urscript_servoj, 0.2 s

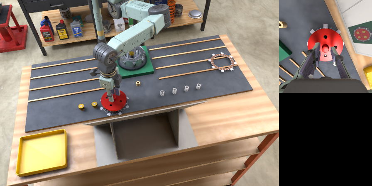R joints -31 109 86 83 72 96 67, 775 -124 79, 0 0 -100, 86 -51 0, 31. Torso joints 563. Base. Camera 1438 -110 926, -60 10 -79, 20 98 -3
servoj([-0.5367, 1.8954, 1.5091, 1.4465, 1.2530, 1.6685, 1.1679])
rq_move(190)
set_torso([0.563])
set_base([0.000, 0.000, 0.0000])

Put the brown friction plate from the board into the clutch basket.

servoj([-0.5765, 1.9204, 1.4812, 1.4533, 1.2295, 1.6951, 1.1708])
rq_move(105)
